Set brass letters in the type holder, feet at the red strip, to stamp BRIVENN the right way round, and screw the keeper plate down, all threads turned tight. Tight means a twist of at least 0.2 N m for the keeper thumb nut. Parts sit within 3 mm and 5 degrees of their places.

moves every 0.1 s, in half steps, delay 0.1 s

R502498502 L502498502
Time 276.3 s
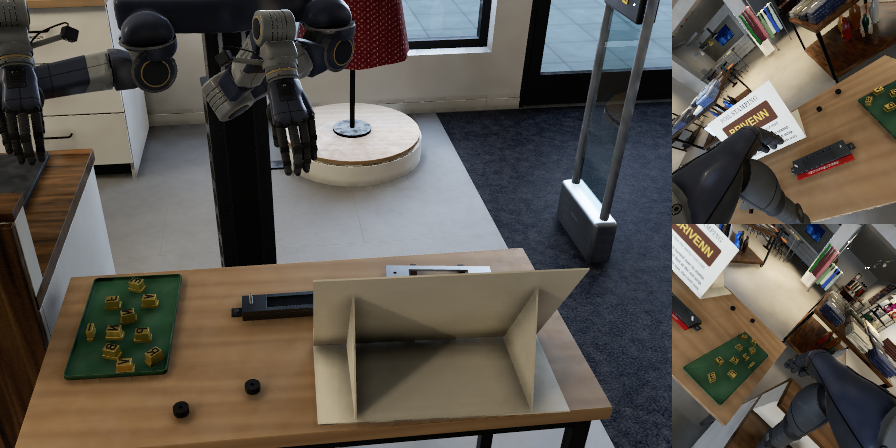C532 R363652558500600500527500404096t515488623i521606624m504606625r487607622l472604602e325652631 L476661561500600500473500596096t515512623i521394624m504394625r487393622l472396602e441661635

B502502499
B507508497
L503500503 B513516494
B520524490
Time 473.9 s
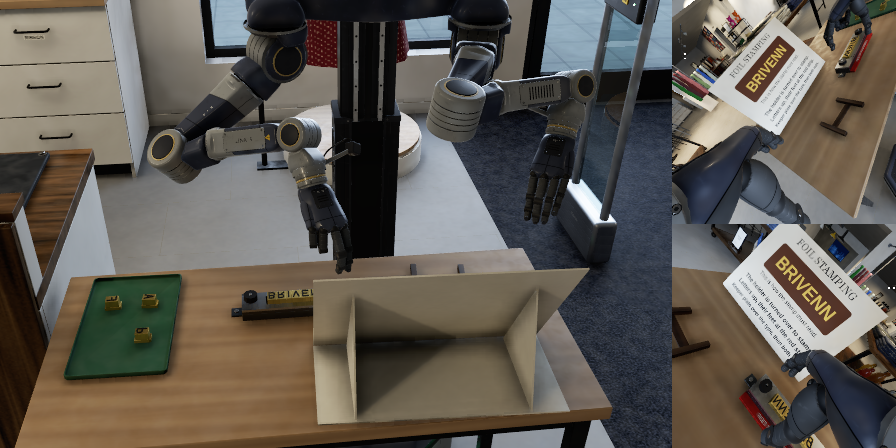C532 R498706544500600499541499409083t515498625i524596626m506596625r490540566l479539559e416679595 L601693569500600500544500590096t515512623i521394624m504394625r487393622l472396602e553635554

R463460552e470472536
R476472538e480482528
R486484522e490490518
R492492512e496494508
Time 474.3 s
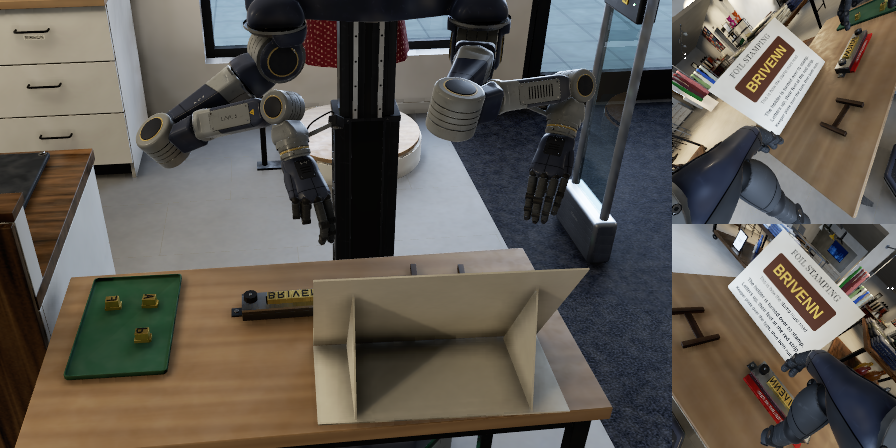C532 R489696555500600499541499409083t515498625i524596626m506596625r490540566l479539559e410674604 L601693569500600500544500590096t515512623i521394624m504394625r487393622l472396602e553635554

Re500498500
hold
hold
hold
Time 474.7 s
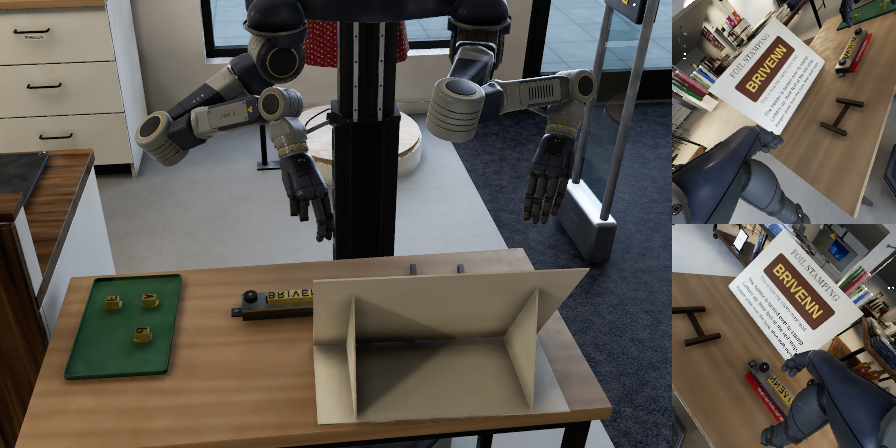C532 R489695556500600500541500409083t515498625i524596626m506596625r490540566l479539559e409673605 L601693569500600500544500590096t515512623i521394624m504394625r487393622l472396602e553635554

hold
hold
hold
hold
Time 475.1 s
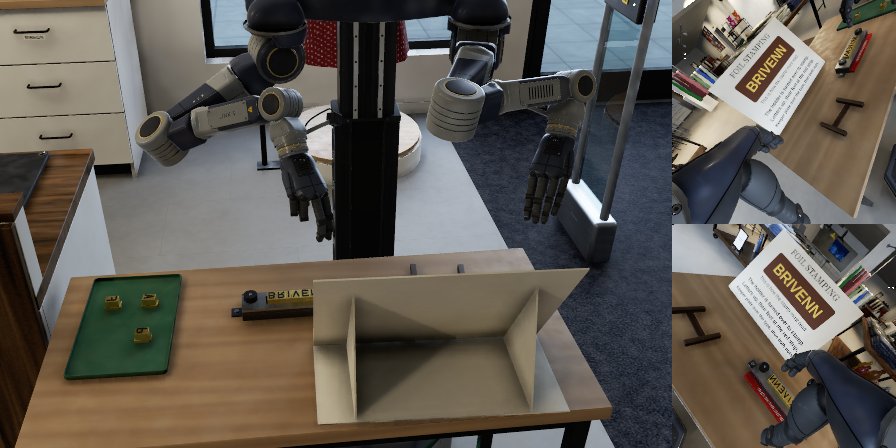C532 R489695556500600500541500409083t515498625i524596626m506596625r490540566l479539559e409673605 L601693569500600500544500590096t515512623i521394624m504394625r487393622l472396602e553635554

hold
hold
hold
hold
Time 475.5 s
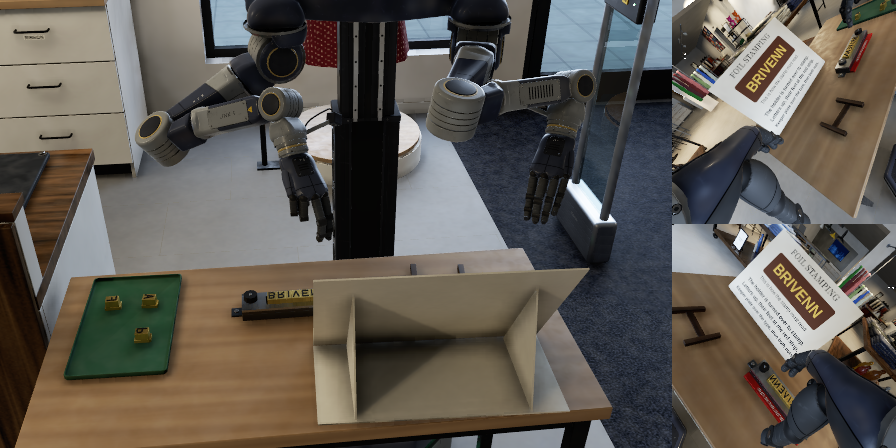C532 R489695556500600500541500409083t515498625i524596626m506596625r490540566l479539559e409673605 L601693569500600500544500590096t515512623i521394624m504394625r487393622l472396602e553635554

done
